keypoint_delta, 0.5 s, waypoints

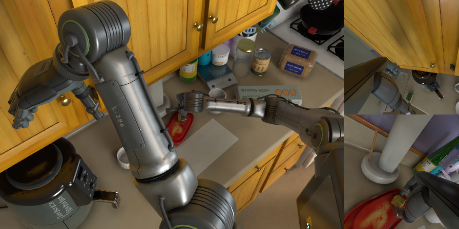R 44 1189 906, 0 100 0, -16 0 99, 22, tips 18 28 148, 18 83 149, 7 51 88, -12 48 78, -25 47 71. L -211 511 396, 3 100 1, 99 -2 -10, 114, tips 18 13 147, 25 -124 148, 5 -125 149, -15 -125 145, -33 -123 122. Camera 2151, 0 80 61, 100 0 0

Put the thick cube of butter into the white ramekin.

R500500500498500512502500488t500508500i500490500m500500500r499500500l501500500 L500500500t500500500m500500500
